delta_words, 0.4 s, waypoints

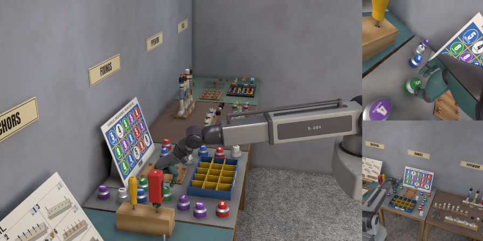R -69 767 1290, 0 100 0, -97 0 24, 36, tips 15 22 122, 24 74 123, 7 73 122, -9 31 78, -18 32 70. Base. Camera 1639, 0 36 93, 100 1 0

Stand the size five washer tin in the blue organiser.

R left 1 down 1 away 2 tipaway 0t500500500i500499500r500500499l500500501 B500500500
